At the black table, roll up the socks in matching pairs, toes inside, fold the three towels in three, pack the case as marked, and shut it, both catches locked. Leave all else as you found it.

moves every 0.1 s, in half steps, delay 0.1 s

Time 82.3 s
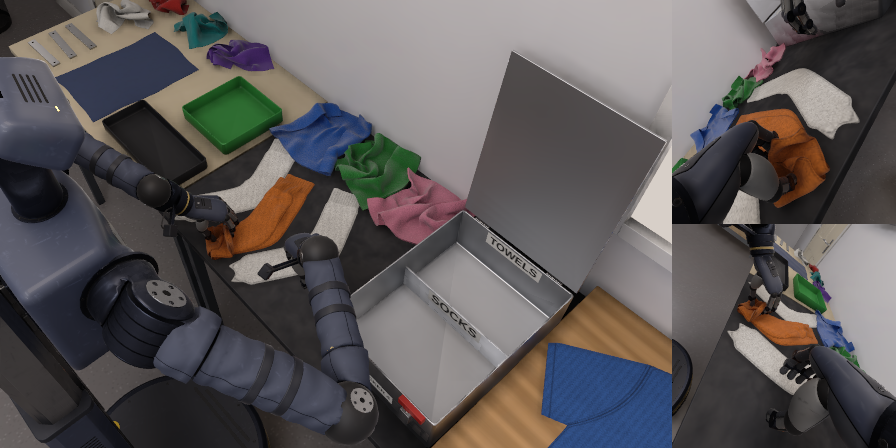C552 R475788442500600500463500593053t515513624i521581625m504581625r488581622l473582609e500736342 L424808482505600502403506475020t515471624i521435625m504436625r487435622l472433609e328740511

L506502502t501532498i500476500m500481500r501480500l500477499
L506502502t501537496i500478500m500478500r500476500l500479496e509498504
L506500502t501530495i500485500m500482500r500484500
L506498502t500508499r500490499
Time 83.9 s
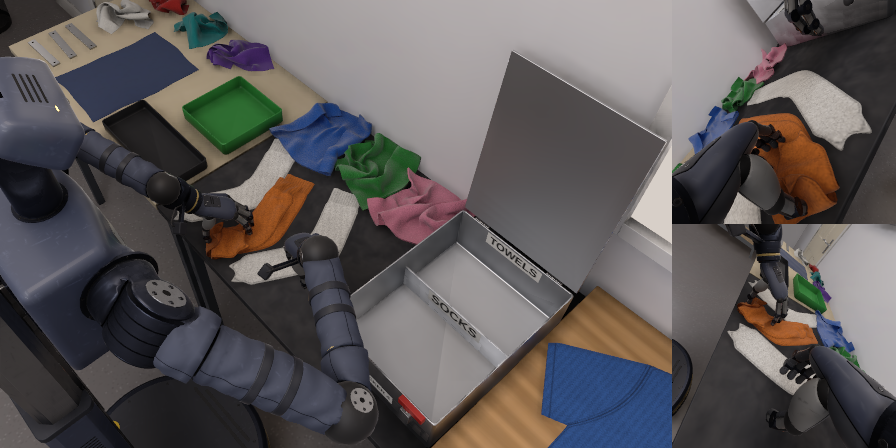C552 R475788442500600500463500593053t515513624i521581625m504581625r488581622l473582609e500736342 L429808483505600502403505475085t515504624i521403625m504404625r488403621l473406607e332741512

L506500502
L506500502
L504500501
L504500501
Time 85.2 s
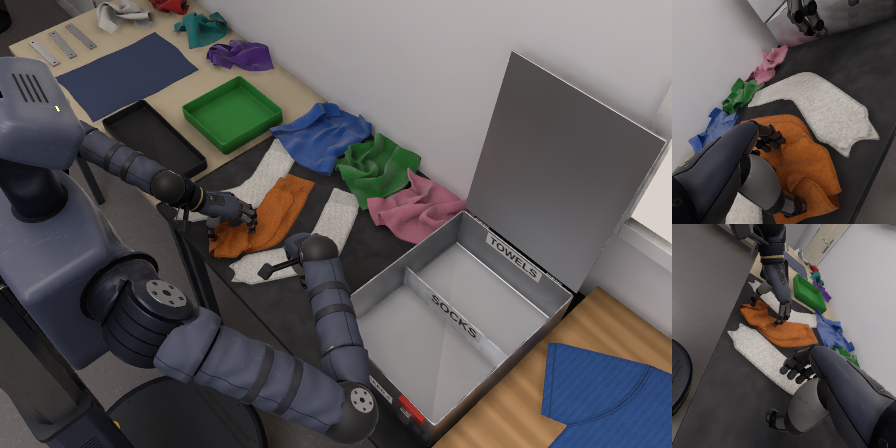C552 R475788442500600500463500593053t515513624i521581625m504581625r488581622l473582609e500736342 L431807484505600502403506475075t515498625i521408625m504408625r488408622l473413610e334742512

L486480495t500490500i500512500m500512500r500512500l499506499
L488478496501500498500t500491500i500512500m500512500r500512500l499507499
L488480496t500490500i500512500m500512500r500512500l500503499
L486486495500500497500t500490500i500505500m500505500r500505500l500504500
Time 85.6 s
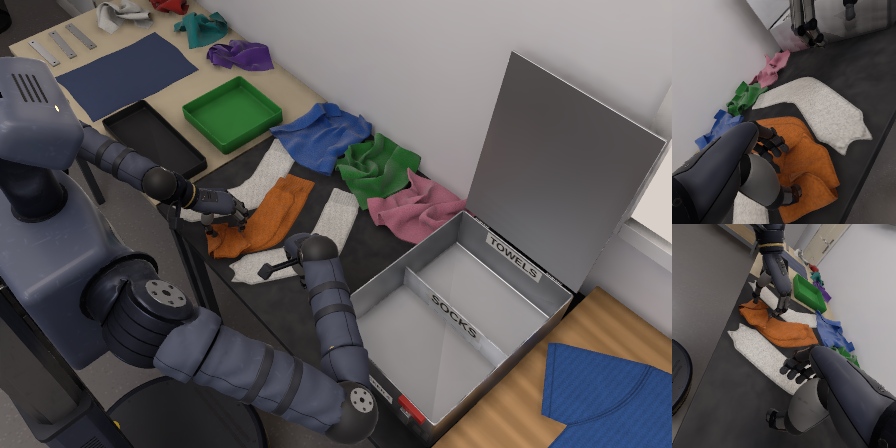C552 R475788442500600500463500593053t515513624i521581625m504581625r488581622l473582609e500736342 L429802483507600502403507475045t515484625i521424626m504424625r488424622l472425609e331740512

L486492495500500497500t500497500i500504500m500504500r500504500l500503500
L488496496502500497500t500496500
L488498496t500497499i500504499r500507500l500506500
L487500494501500498500t500498500i500501500m500501500r500501500l501500500
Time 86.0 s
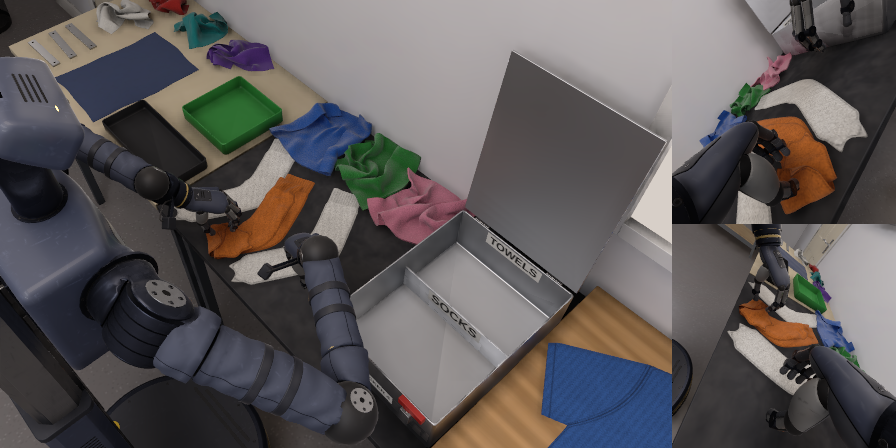C552 R475788442500600500463500593053t515513624i521581625m504581625r488581622l473582609e500736342 L426801482509600503404510475032t515477625i521430625m504430625r488430622l472428609e328738512

L486500495500500497500l500499500
L488500496l500498500
L486500495500500497500
L487500494
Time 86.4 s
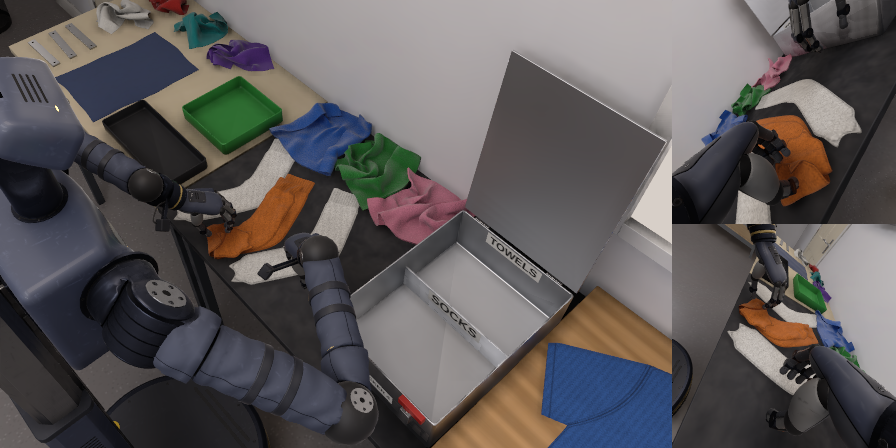C552 R475788442500600500463500593053t515513624i521581625m504581625r488581622l473582609e500736342 L423801481511599503404511475030t515476625i521431625m504431625r488430622l472429609e325737511

L488500496501500498500
L488500496501500498500
L486500495501500498500
L486500495501500498500
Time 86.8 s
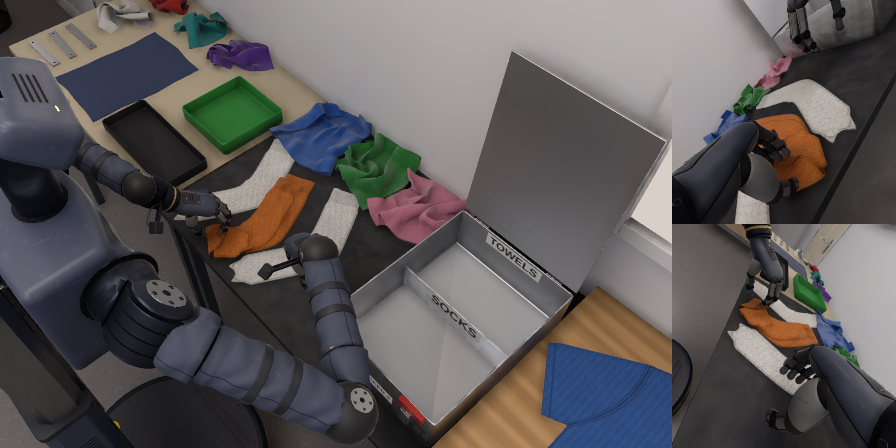C552 R475788442500600500463500593053t515513624i521581625m504581625r488581622l473582609e500736342 L421801480512599503404513475030t515476625i521431625m504431625r488430622l472429609e322737510

L489500495500500497500
L492500497
hold
hold
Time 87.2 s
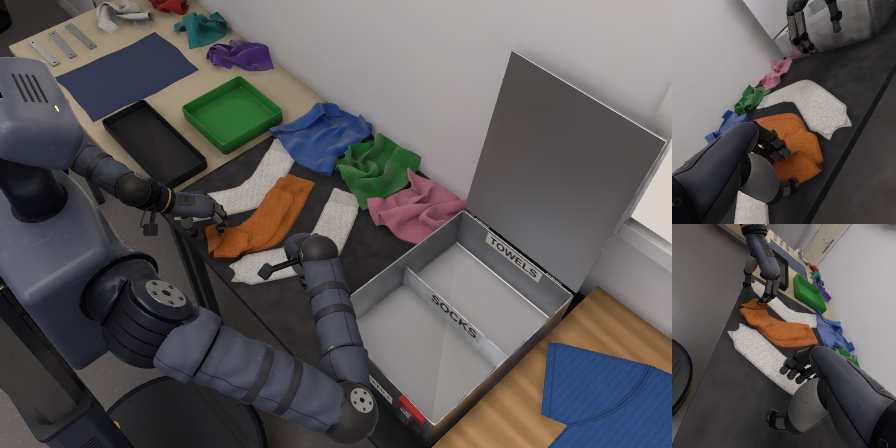C552 R475788442500600500463500593053t515513624i521581625m504581625r488581622l473582609e500736342 L419801479514599503404514475030t515476625i521431625m504431625r488430622l472429609e320736510

hold
L500512500
L500522500
L500526500e507508497
L500526500
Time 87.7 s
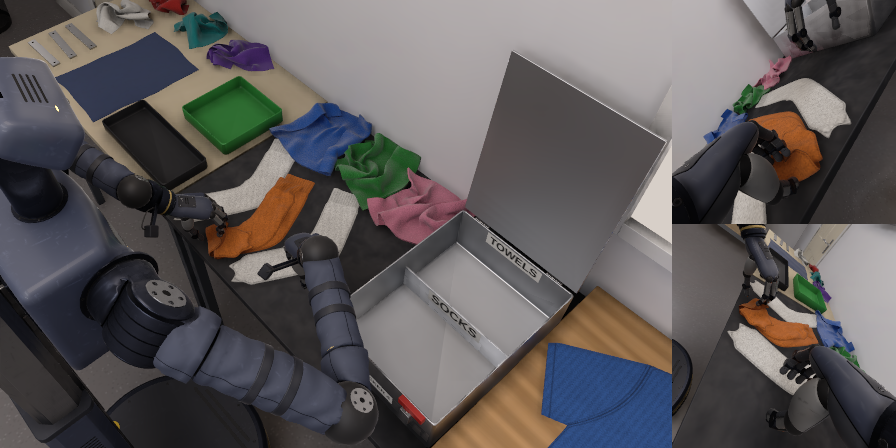C552 R475788442500600500463500593053t515513624i521581625m504581625r488581622l473582609e500736342 L419803479514599503404514475030t515476625i521431625m504431625r488430622l472429609e320737509

L502526501
L500526500
L500514500
L500506500
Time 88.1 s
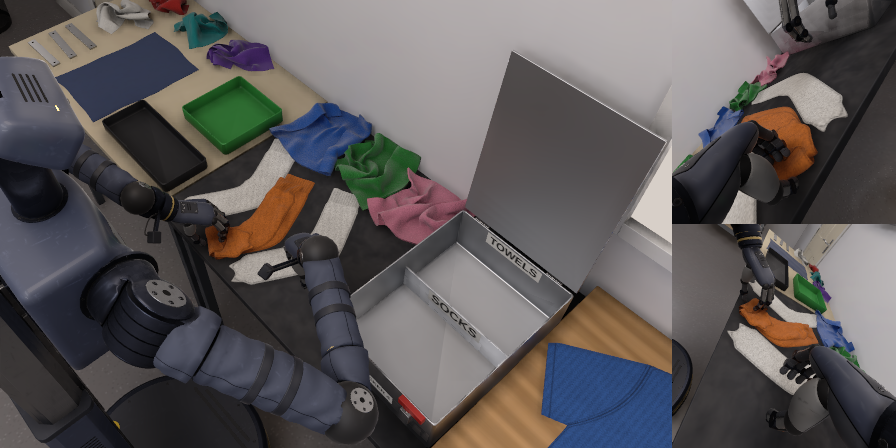C552 R475788442500600500463500593053t515513624i521581625m504581625r488581622l473582609e500736342 L419809479514599503404514475030t515476625i521431625m504431625r488430622l472429609e321739508

hold
hold
hold
L502502501t500494500i500504500m500504500r500504500l500504500
L504502501499500504500i500505500m500505500r500505500l500505500
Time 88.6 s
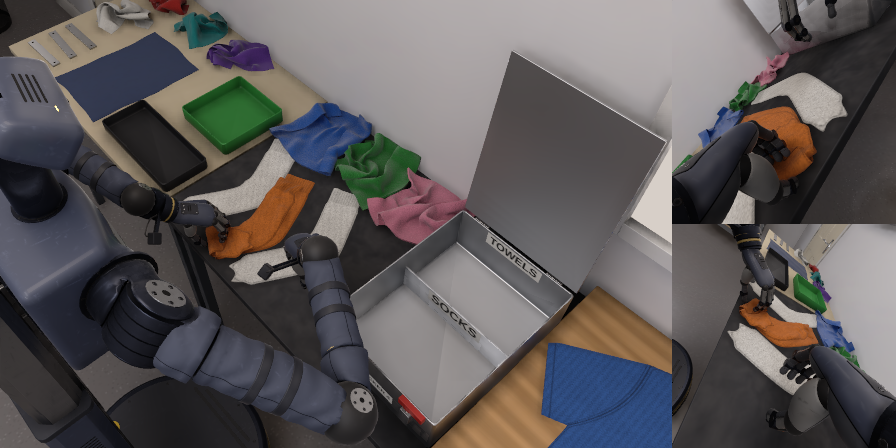C552 R475788442500600500463500593053t515513624i521581625m504581625r488581622l473582609e500736342 L419809479514599503404515475030t515476625i521431625m504431625r488430622l472429609e321739508

L506502502498500506500t500494500i500505500m500505500r500505500l500505500
L506502502500500507500t500495500i500505500m500505500r500505500l500505500
L506502502498500510500t500495500i500505500m500505500r500505500l500505500
L506502502496500512500t500495500i500505500m500505500r500505500l500505500
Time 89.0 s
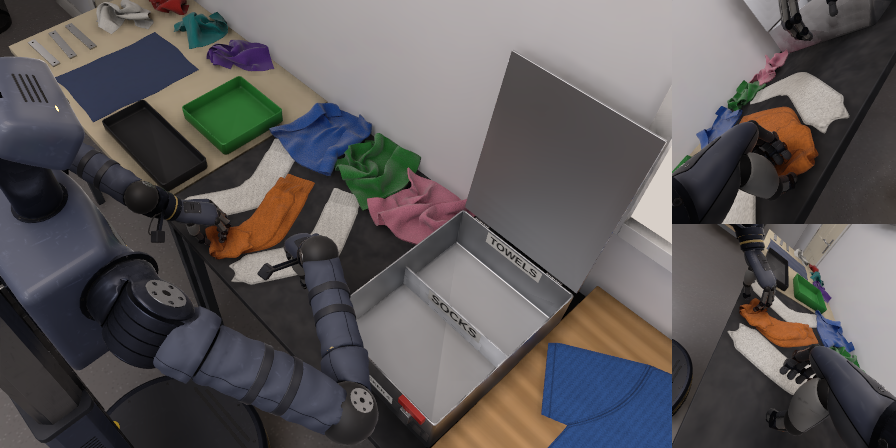C552 R475788442500600500463500593053t515513624i521581625m504581625r488581622l473582609e500736342 L420808480512599503404512475017t515469625i521437625m504437625r488436622l472435609e323739509

L506502502497500515500t500495500i500505500m500505500r500505500l500505500
L506502502497500518500t500494500i500505500m500505500r500505500l500506500
L506502502495500521500t500494500i500506500m500506500r500505500l501506500
L506502502494500523500t500494500i500506500m500506500r500505500l501506500
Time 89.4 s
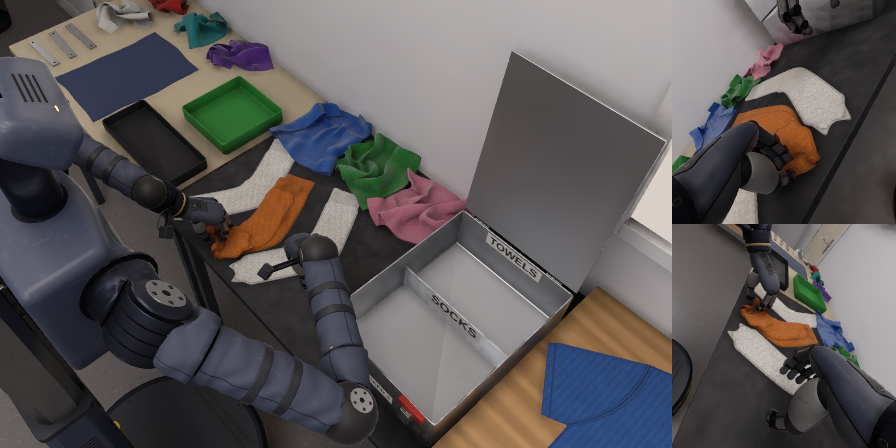C552 R475788442500600500463500593053t515513624i521581625m504581625r488581622l473582609e500736342 L422808480502600501403502475006t515463625i521442626m504442626r488443622l472442609e328740511

L508504503493500524500t500492499i500507499m500506499r500505500l500506500
L508504503493500524500t500492499i500507499m500506499r500505500l500505500
L504504501496500517500t500495498i500503499r500506500l500504500
Lt501482494i499509497m501504498
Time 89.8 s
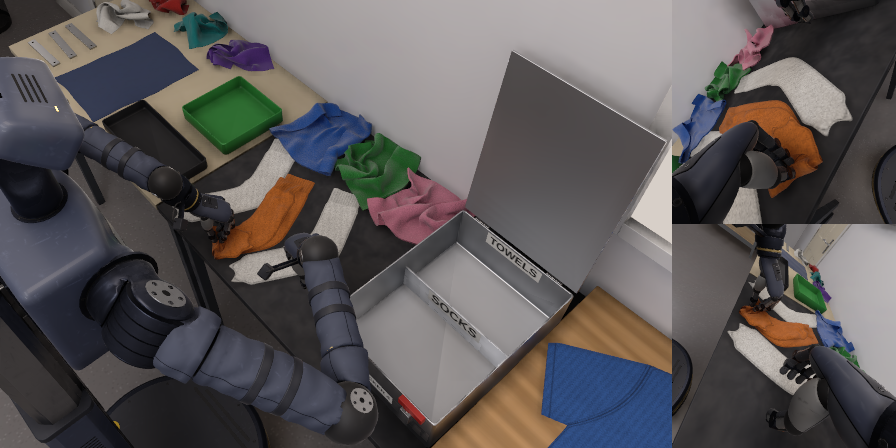C552 R475788442500600500463500593053t515513624i521581625m504581625r488581622l473582609e500736342 L423808481487599496404486475000t515462626i521447626m504448626r488449622l472449610e336740514

Lt502470488i499514494m501507496
Lt504461482i498519491m501509495
hold
hold
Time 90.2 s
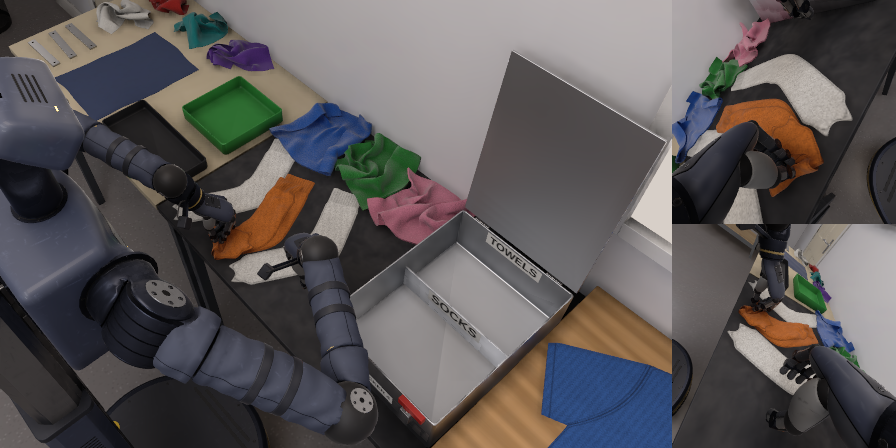C552 R475788442500600500463500593053t515513624i521581625m504581625r488581622l473582609e500736342 L423808481484599495405483475000t516460626i523448626m504450626r488453622l472451609e337740514

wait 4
L491504496500500500500
L484504491501500498500
L481504489502500497500
L481504489502500497500
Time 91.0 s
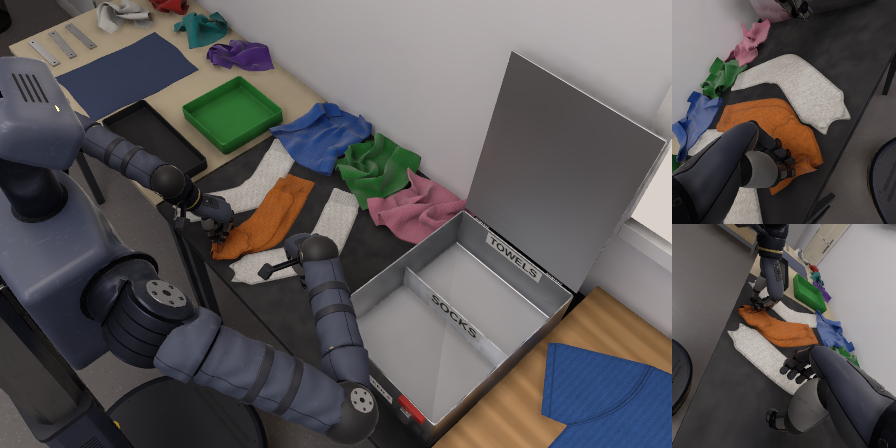C552 R475788442500600500463500593053t515513624i521581625m504581625r488581622l473582609e500736342 L422808480485599496404484475000t516460626i523447626m505450626r488453622l472451609e336740514

L478504490500500497500
L478504490500500497500
L481504489501500498500
L481504489501500498500e486494500
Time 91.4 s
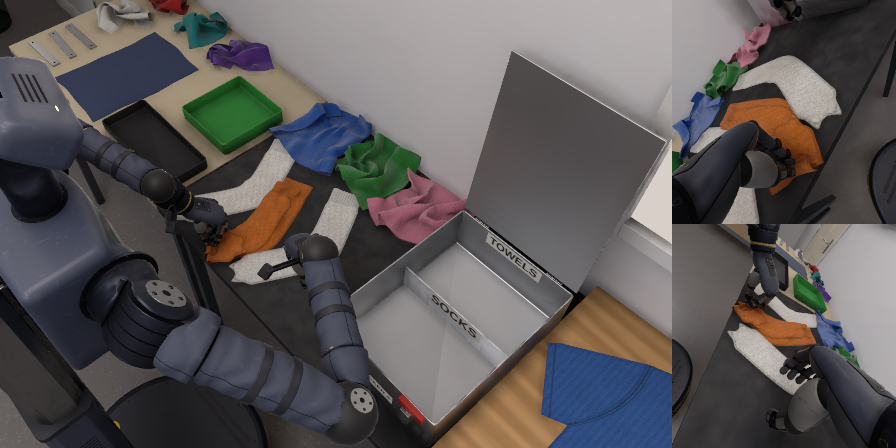C552 R475788442500600500463500593053t515513624i521581625m504581625r488581622l473582609e500736342 L419808478488599497404487475000t516460626i523447626m505450626r488453622l472451609e332739513

L480504491501500496500
L480504491
L479504488501500498500
L478504490502500497500
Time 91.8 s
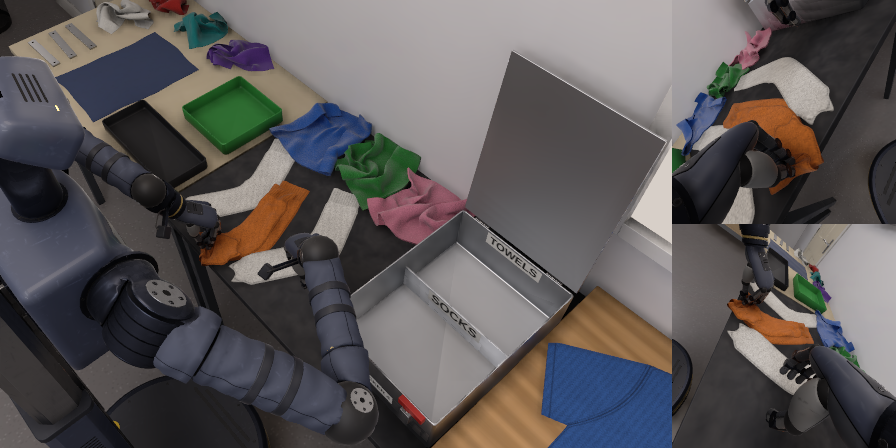C552 R475788442500600500463500593053t515513624i521581625m504581625r488581622l473582609e500736342 L415808476491600497404490475000t516460626i523447626m505450626r488453622l472451609e328738512

L481504489
L482504490500500497500
L487504494
L492504497500500500500
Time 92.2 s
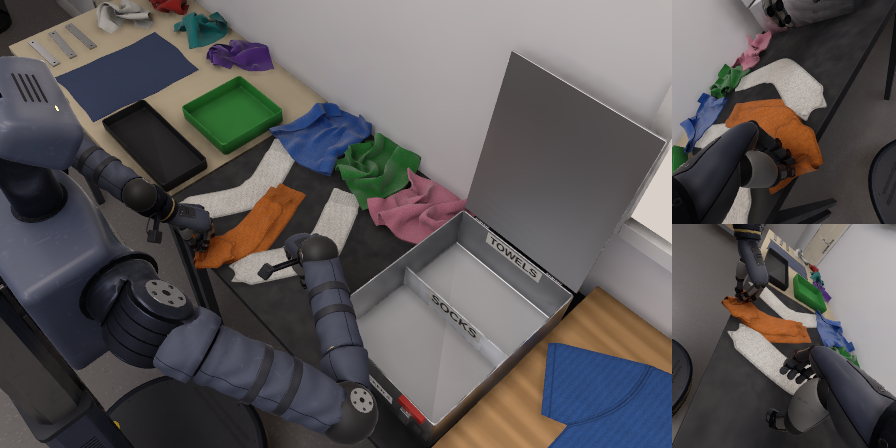C552 R475788442500600500463500593053t515513624i521581625m504581625r488581622l473582609e500736342 L412808474493600498404493475000t516460626i523447626m505450626r488453622l472451609e325738511

hold
hold
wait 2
L491502496
L486504495
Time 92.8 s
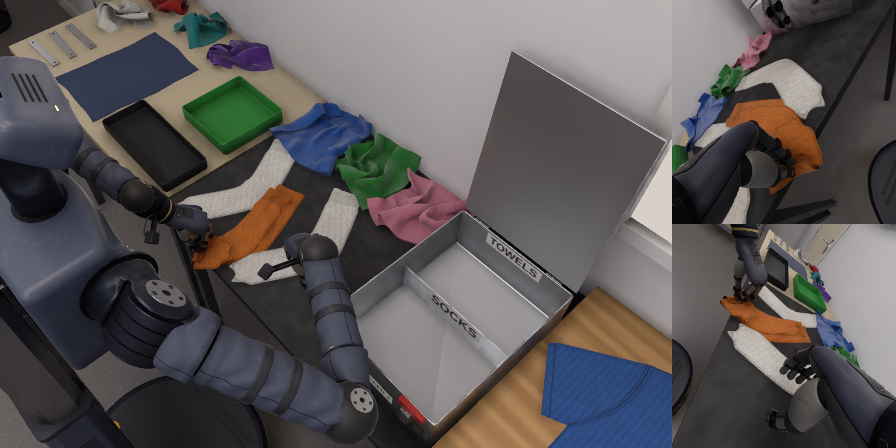C552 R475788442500600500463500593053t515513624i521581625m504581625r488581622l473582609e500736342 L411808474494600498404494474000t516460626i523447626m505450626r488453622l472451609e324738511

L488504496
hold
hold
hold
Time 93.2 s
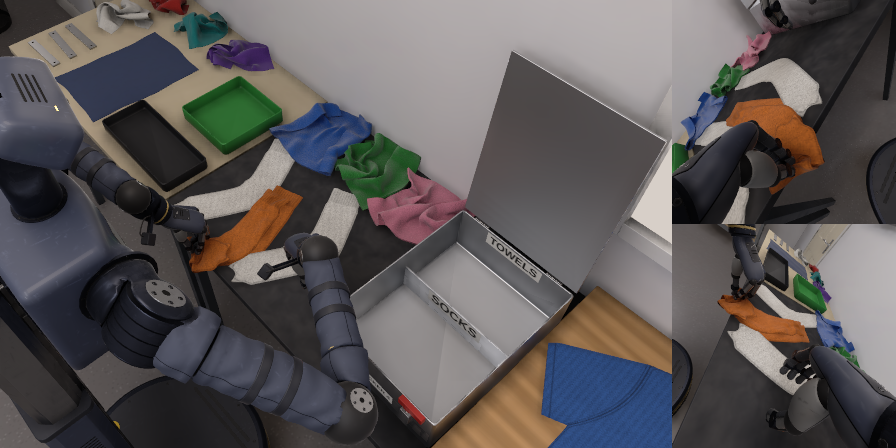C552 R475788442500600500463500593053t515513624i521581625m504581625r488581622l473582609e500736342 L409808473494600498404493475000t516459626i523447626m505450626r488453622l472451609e323737510

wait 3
L498498499501494498500t503466484i496518492m500508495r500499500l500499500
L497496498502490494500t501482492i497506497m500498498r499490501l499495500
L495494497503492492500t499508499i499489500m500484500r499479501l498479501
L495492497503496492500t500521499i499478500m500478501r499474500l499476501
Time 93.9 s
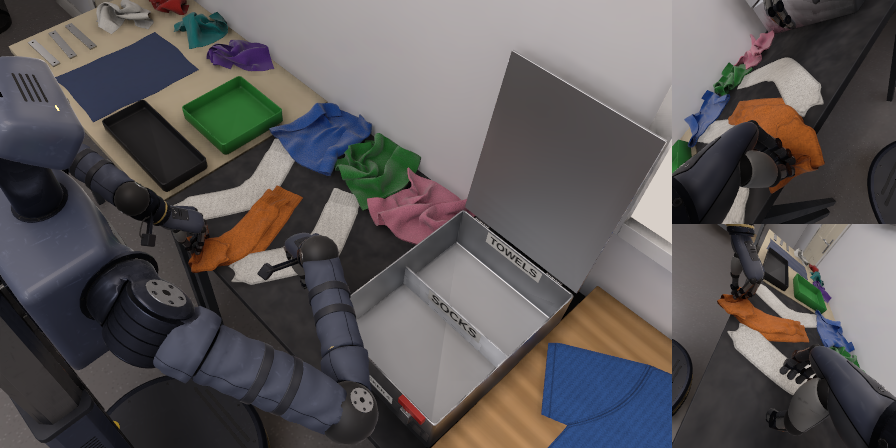C552 R475788442500600500463500593053t515513624i521581625m504581625r488581622l473582609e500736342 L409808473496600499404495471000t516459625i523446626m504448625r488451622l472450609e322738510

L495492497503500492500t500526500i499481499m500483500r501481500l501483500
L496494495501500491500t500517500i499486499m500489500r501491499l501492499
L496494495501500491500t500506500i499495500l502494499
L495494497503500492500i500499500m500498500r500499499
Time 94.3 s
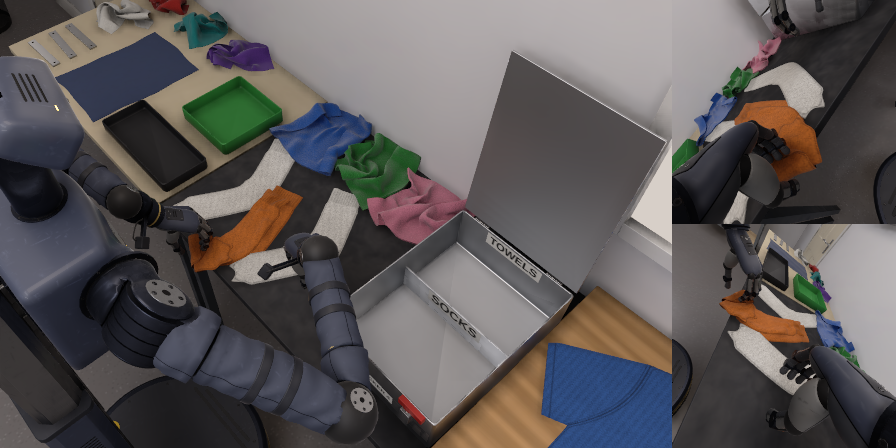C552 R475788442500600500463500593053t515513624i521581625m504581625r488581622l473582609e500736342 L408806472502600500405502470040t515481625i521426625m504427625r488425622l471427610e319737508

L495498497503500492500
L497500498503500492500
L495502497503500492500
L495502497503500492500
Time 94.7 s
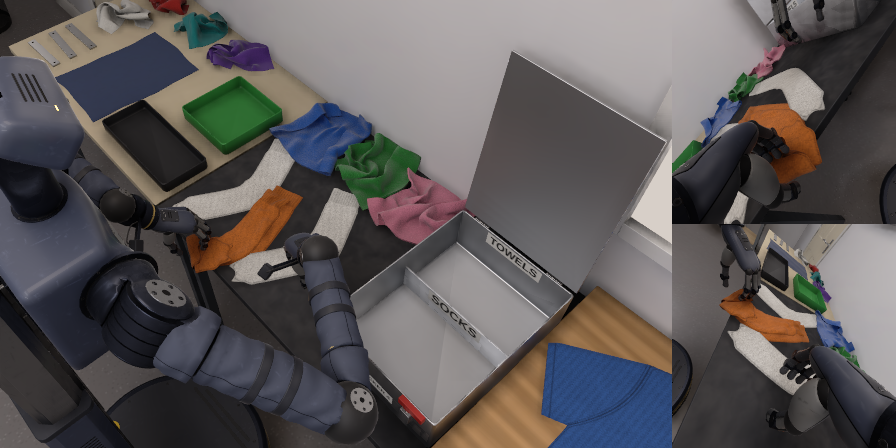C552 R475788442500600500463500593053t515513624i521581625m504581625r488581622l473582609e500736342 L408805471507600502405508470042t515482625i521425625m504425625r488424621l473422609e316737507

L496504495501500491500
L498504496501500491500
L495504497503500492500
L497502498503500492500
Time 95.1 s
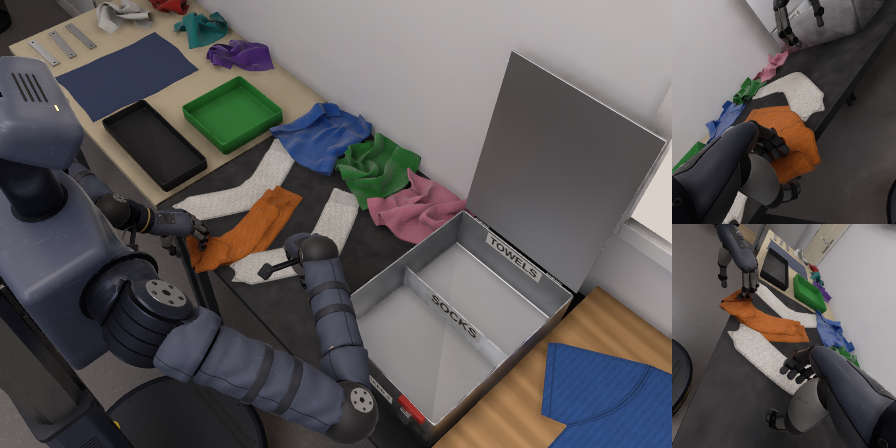C552 R475788442500600500463500593053t515513624i521581625m504581625r488581622l473582609e500736342 L407806470513599504406514470042t515482625i521425625m504425625r488424621l473422609e314737506

hold
hold
hold
L500504500504500488500
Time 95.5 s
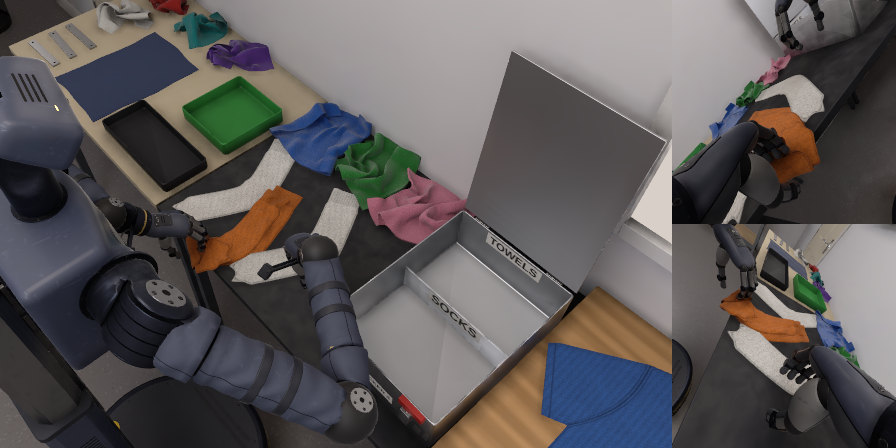C552 R475788442500600500463500593053t515513624i521581625m504581625r488581622l473582609e500736342 L407806470517598505406518470042t515482625i521425625m504425625r488424621l473422609e313737505

L500508500507500476500
L498510499509500470500e481508482
L498510499509500470500
L500510500509500470500
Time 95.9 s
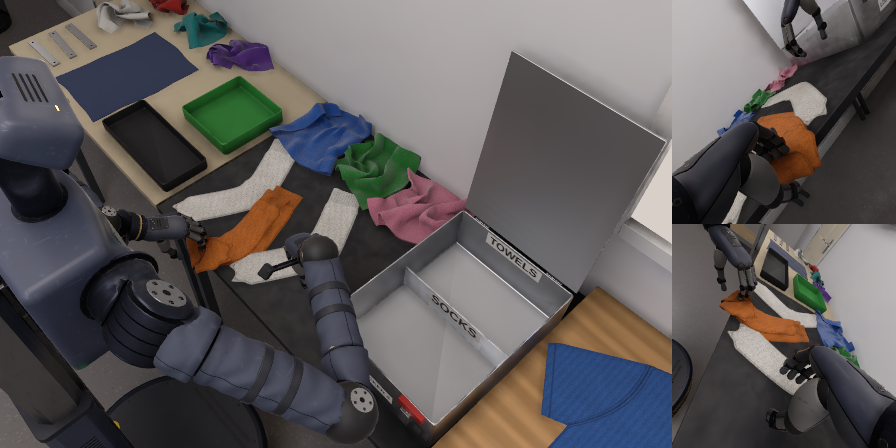C552 R475788442500600500463500593053t515513624i521581625m504581625r488581622l473582609e500736342 L407807470530595510410532471042t515482625i521425625m504425625r488424621l473422609e310738502

L502510501511500471500
L504510501510500468500
L506510499511500466500
L506508499511500466500
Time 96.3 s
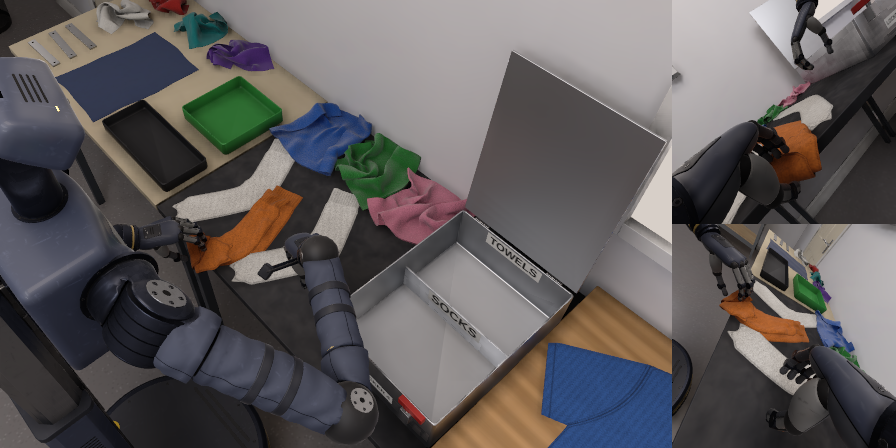C552 R475788442500600500463500593053t515513624i521581625m504581625r488581622l473582609e500736342 L409809471551585516419553474042t515482625i521425625m504425625r488424621l473422609e307741498

L507508500511500466500
L507510500510500468500
L507510500509500470500
L504506501506500480500
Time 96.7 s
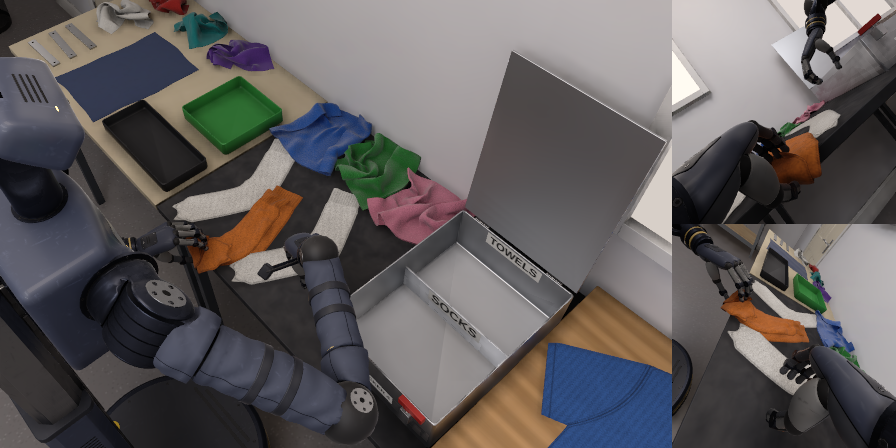C552 R475788442500600500463500593053t515513624i521581625m504581625r488581622l473582609e500736342 L411811471569568523435573479042t515482625i521425625m504425625r488424621l473422609e309748493

hold
hold
L494494501t500503500i500496500m500496500r500496500l500496500
L487490501t500509500i500491500m500491500r500491500l500492500
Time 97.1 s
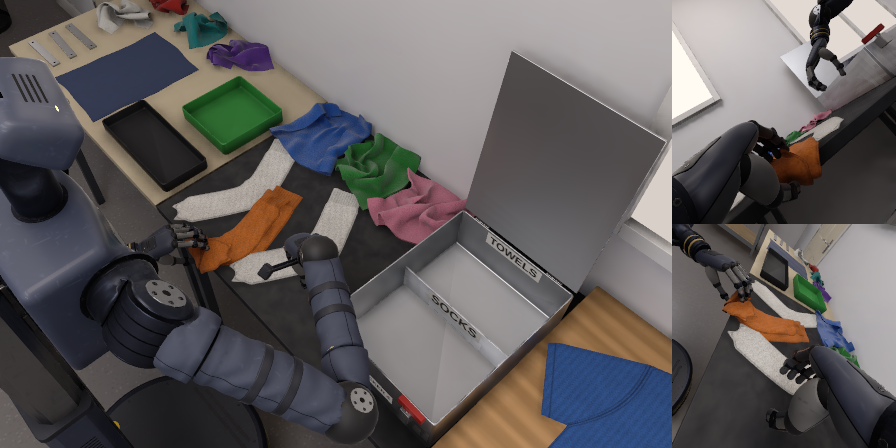C552 R475788442500600500463500593053t515513624i521581625m504581625r488581622l473582609e500736342 L411811471575561525441579482042t515482625i521425625m504425625r488424621l473422609e311751492

L487490498
L490492498l500496500
L491492496
L491492496
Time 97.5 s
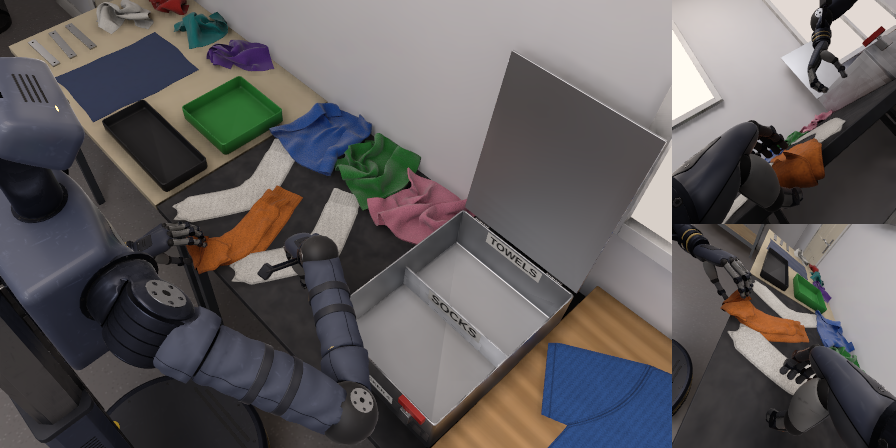C552 R475788442500600500463500593053t515513624i521581625m504581625r488581622l473582609e500736342 L409809471575562525441579481059t515490625i521416625m504416625r488416621l473414610e309749493

L491492496
L491494496
hold
hold
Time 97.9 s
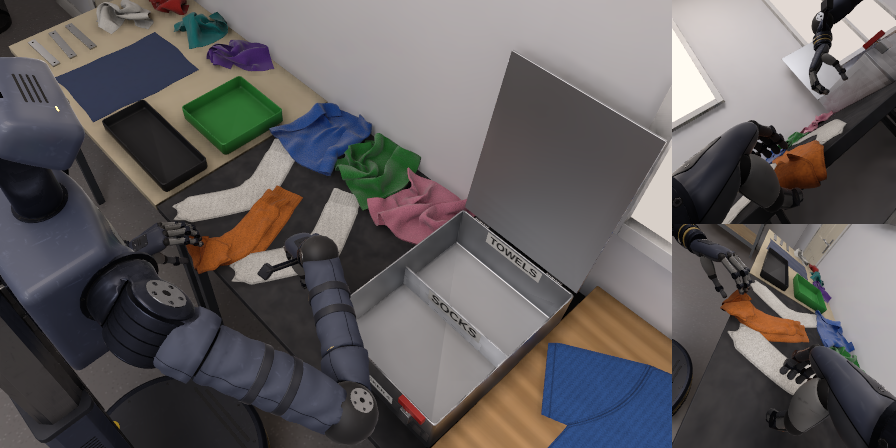C552 R475788442500600500463500593053t515513624i521581625m504581625r488581622l473582609e500736342 L407807470575562525441579481059t515491625i521416625m504416625r488415621l473414610e308747493

L500500500
hold
L498500499
L487500494
L480502491
L485512494
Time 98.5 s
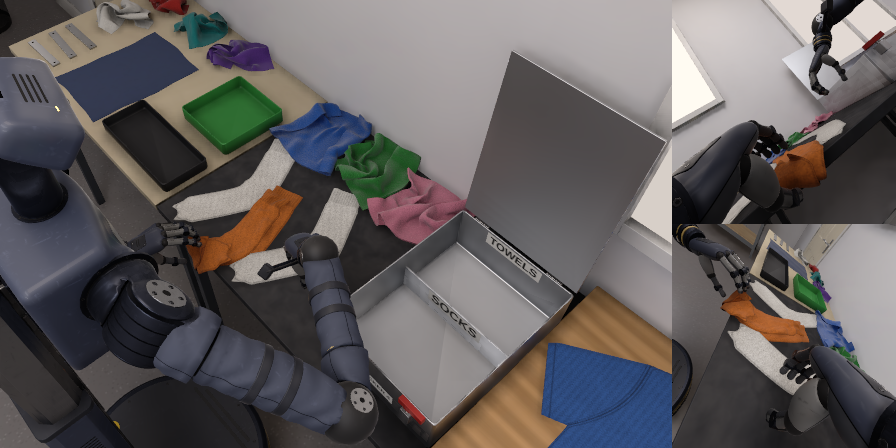C552 R475788442500600500463500593053t515513624i521581625m504581625r488581622l473582609e500736342 L406807469575562525441579481059t515491625i521416625m504416625r488415621l473414610e307747493

L498522499
L504526501
L506524502
L506518502
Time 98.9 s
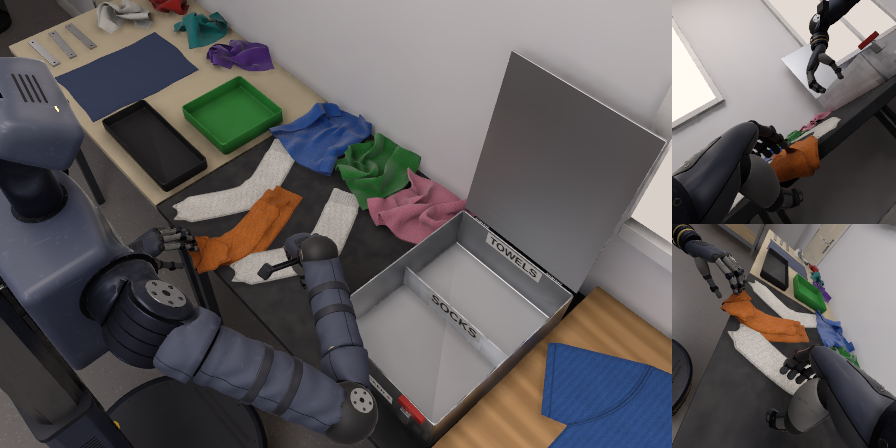C552 R475788442500600500463500593053t515513624i521581625m504581625r488581622l473582609e500736342 L404811469575561525441579482059t515491625i521416625m504416625r488415621l473414610e308749491

L508512503
L508510503
L509510501
L509510501
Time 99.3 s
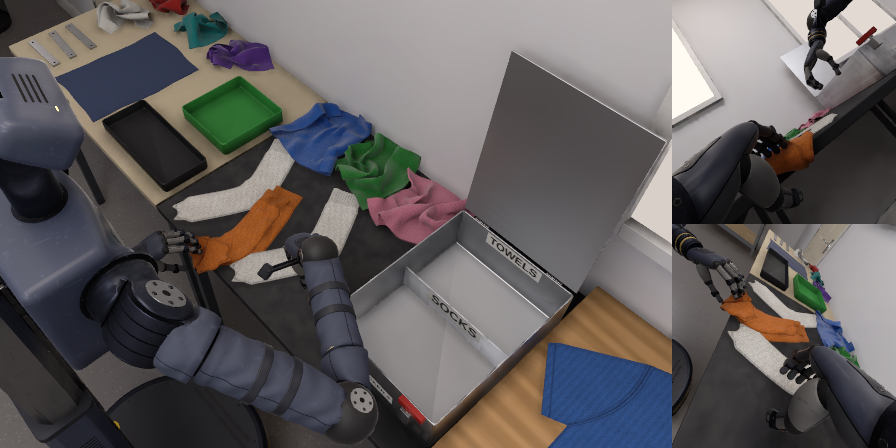C552 R475788442500600500463500593053t515513624i521581625m504581625r488581622l473582609e500736342 L406815469575561525441579482059t515491625i521416625m504416625r488415621l473414610e309751490

L508510503
hold
L502502501
hold
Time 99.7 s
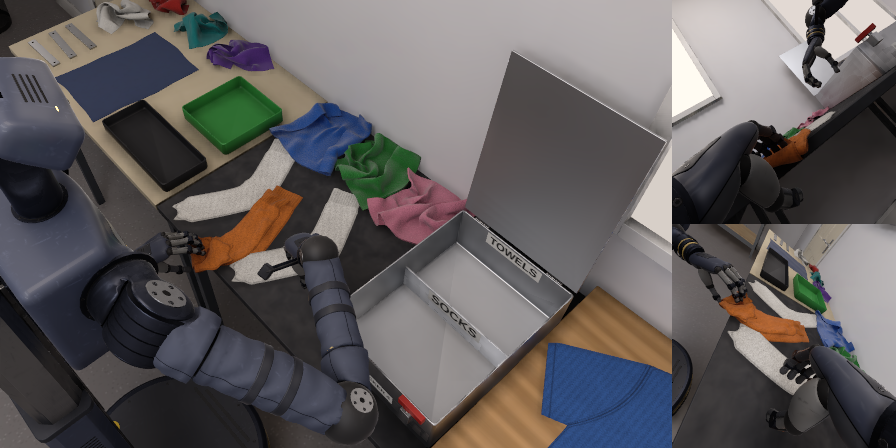C552 R475788442500600500463500593053t515513624i521581625m504581625r488581622l473582609e500736342 L407816470575561525441579482060t515491625i521416625m504416625r488415621l473414610e310752490

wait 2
L503498502t500491500i500509500m500508500r500508500l500507500
L505496503500500497500t500487500i500512500m500512500r500512500l500511500
L505496503i500512500m500512500r500512500l500509499
L504498501t500489500i500512500m500512500r500512500l500509499
L503500502500500500500t500490500i500513500m500513500r500512500l500511500
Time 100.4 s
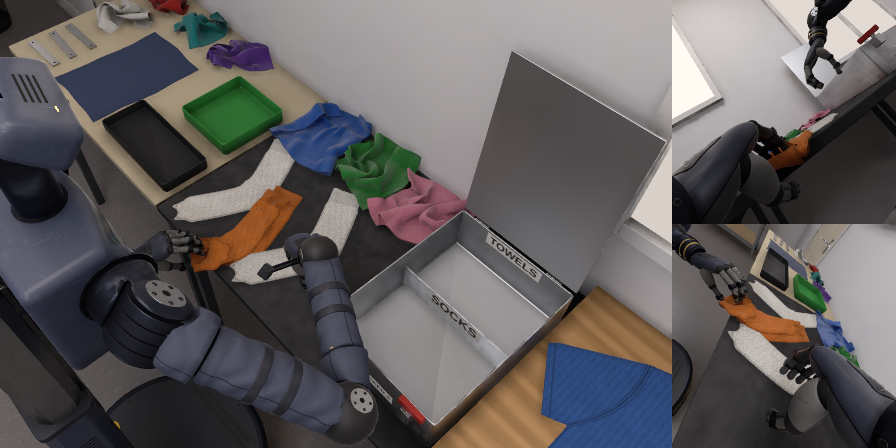C552 R475788442500600500463500593053t515513624i521581625m504581625r488581622l473582609e500736342 L408815470576560525443580482041t515480625i521424626m504424626r488425622l473424609e311752490

L502502501t500496500i500508500m500502500r500505500l500505500
L502504501500500500500t501492497i499508498m500505498r500507499l500505500
L502504501t500497500i499505499m500503499l500503500
L502502501500502500500t500494498i499509498m500504499l500504500
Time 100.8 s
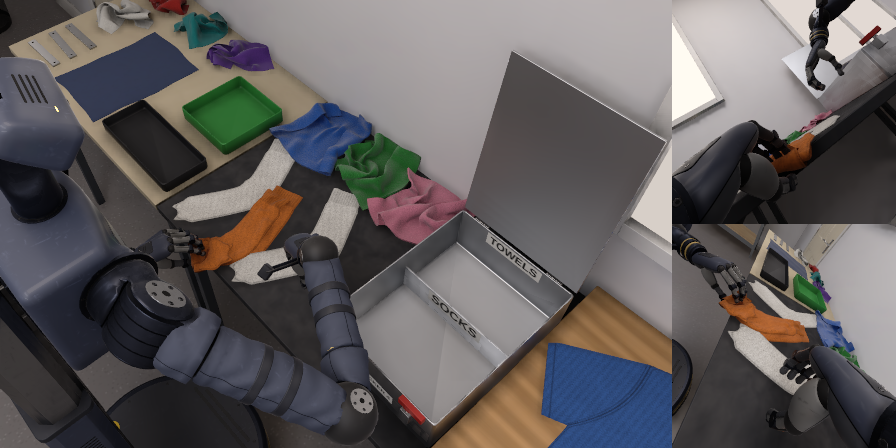C552 R475788442500600500463500593053t515513624i521581625m504581625r488581622l473582609e500736342 L409814470577559525444581482026t515471624i521430626m504429626r487432622l473433609e311752490

L502502501500502500500t501485495i500514496m500506498
L502502501498500499500t503474489i499519494m500509497r500504500
L502500501498500499500
L502502501500500500500t502486494i499516495r500503500l500501500
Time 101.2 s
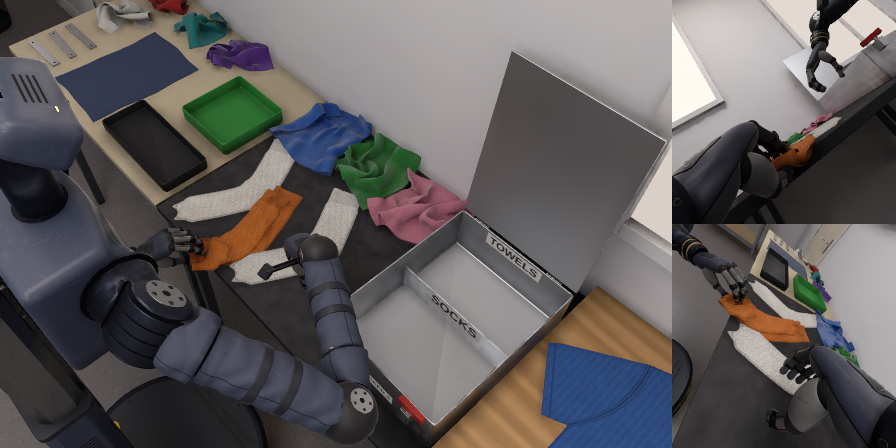C552 R475788442500600500463500593053t515513624i521581625m504581625r488581622l473582609e500736342 L410813471578558525445582483006t516456620i521436625m504434624r487436622l473437609e311752490

L502502501500500500500
L502500501501500498500t501489496i500515496r500503499l500502500
L503498500t501491496i500514496l500502500
L504498501t501493497i500513496m500505499r500503500l500502500
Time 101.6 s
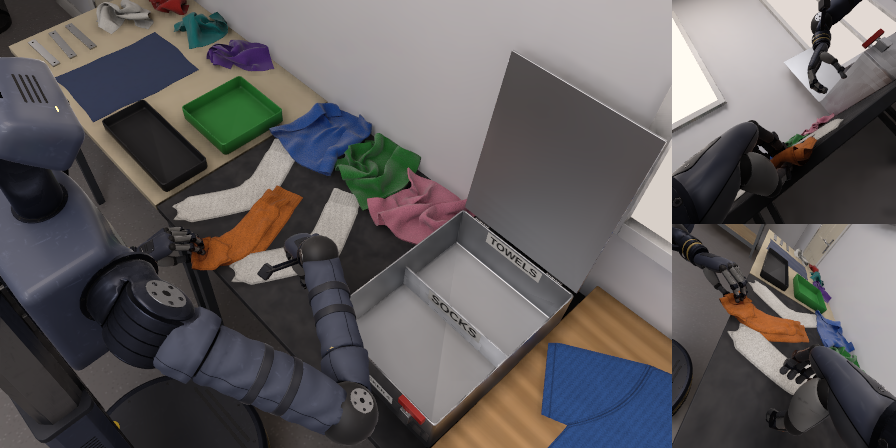C552 R475788442500600500463500593053t515513624i521581625m504581625r488581622l473582609e500736342 L410812471579556525446583483004t516455620i520437625m504435624r487439622l472438609e311753490

L503498502500500500500t500496499i500511497m500504500l500502500
Lt500501501i500507498m500502500
Lt499504502i500505499m500501500r501502500
Lt499502501l500501500
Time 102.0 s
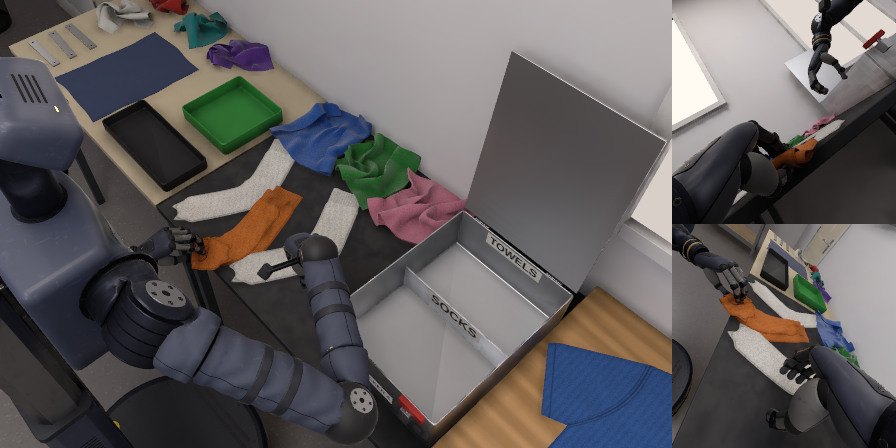C552 R475788442500600500463500593053t515513624i521581625m504581625r488581622l473582609e500736342 L411812471579556525446583483005t516458621i521439625m504437625r487441622l472440609e311752491

hold
hold
L502498501495500511500t499501500i500503499r500501499
L503496500491500523500t499502501i500502500
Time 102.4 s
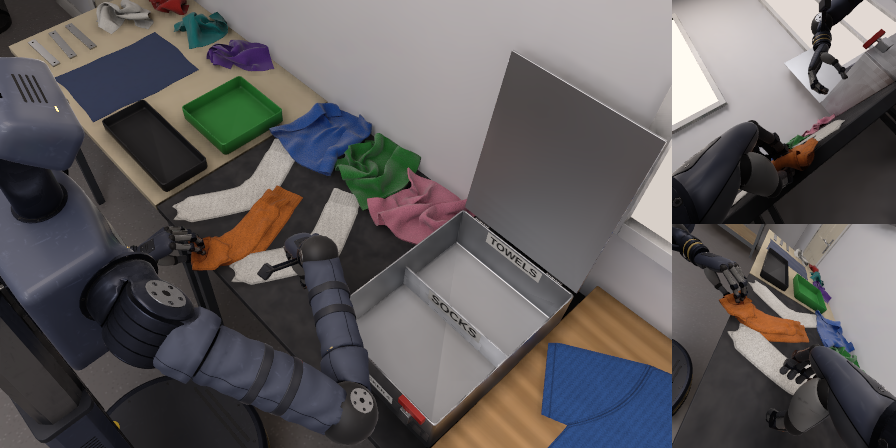C552 R475788442500600500463500593053t515513624i521581625m504581625r488581622l473582609e500736342 L411812471578557525446582483008t516461623i521440625m504437625r488442622l472441609e312752491

L502494501492500529500t499503501m500500501e491472520
L502494501492500529500r500501500
L502494501492500529500r500502500l500501500
L502494501491500530500
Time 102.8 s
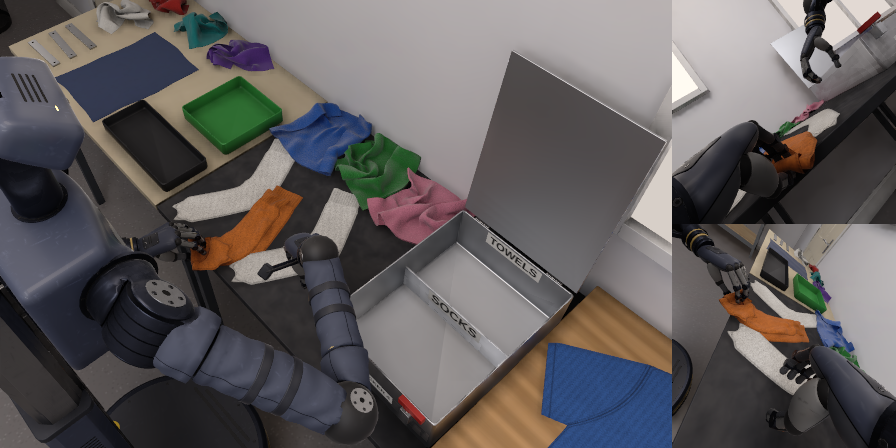C552 R475788442500600500463500593053t515513624i521581625m504581625r488581622l473582609e500736342 L411811471565573521430568478011t515465624i521440626m504437625r488442622l472441609e309747494

L502494501489500529500
L502494501491500528500
L502494501492500529500
L503496500491500528500
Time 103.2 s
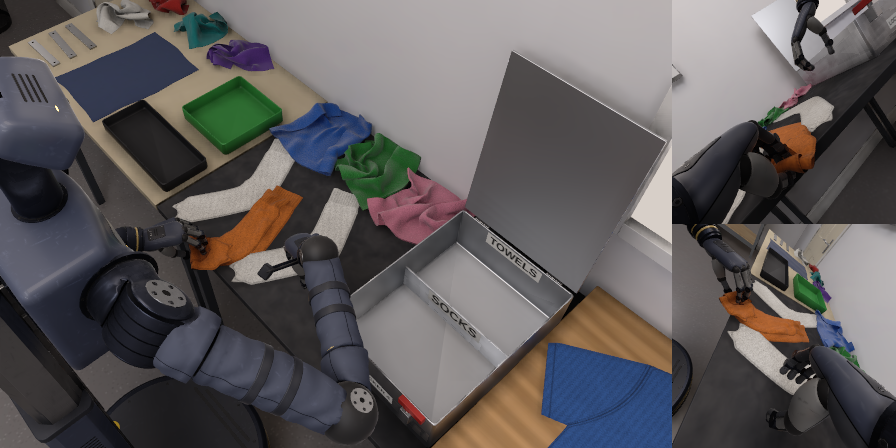C552 R475788442500600500463500593053t515513624i521581625m504581625r488581622l473582609e500736342 L411810471548586516418551474012t515465624i521440626m504437625r488444622l472442609e308743497

L501498498493500517500
hold
hold
hold
L503500502499500509500t500495499i500504499m500501499
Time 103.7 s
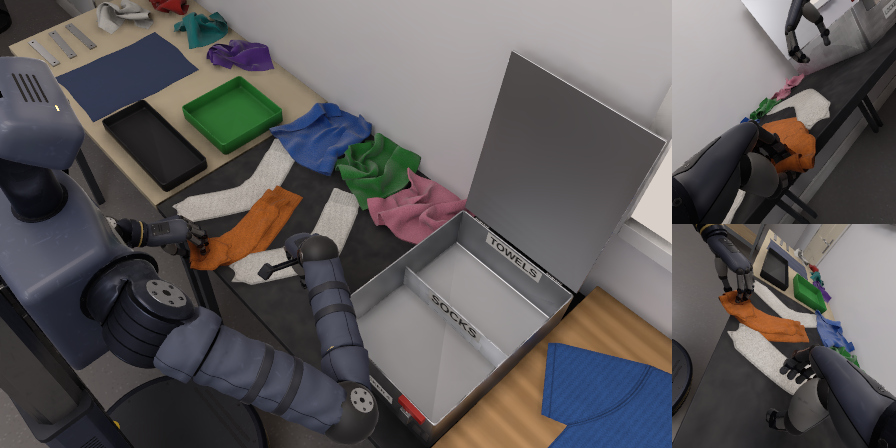C552 R475788442500600500463500593053t515513624i521581625m504581625r488581622l473582609e500736342 L411810471539591512413541472012t515465624i521440626m504437625r488444622l472442609e309742499

L508498503496500517500t501487496i499508498m501504499
L509496504495500518500t502479492i499513496m501506498
L508496503495500518500t501488496i499508497m500504499r500501500l500501500
L508496503495500518500t501489496i499508497
